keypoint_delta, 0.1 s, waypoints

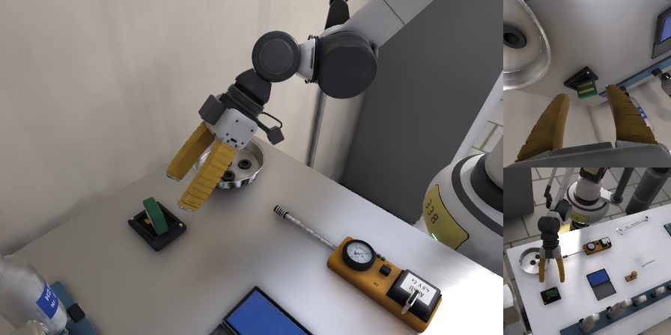R -111 413 390, -58 72 -38, 38 -17 -91, 74. Camera 492, 1 68 74, 100 -2 0

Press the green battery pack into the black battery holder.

R499500497505501502506512510
